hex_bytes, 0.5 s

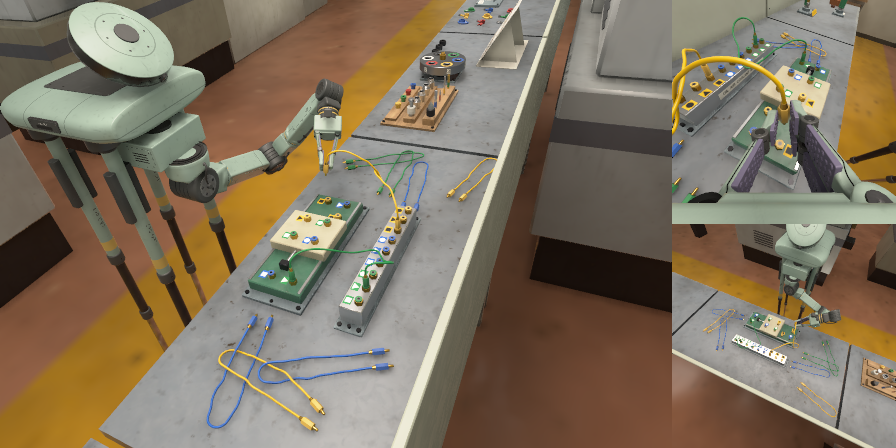R -95 711 1166, -8 52 -85, -99 -13 2, 14. Base. Camera 893, -6 63 77, 100 9 0

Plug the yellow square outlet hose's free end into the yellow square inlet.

5B37E09617FB85EA29FFF800800800
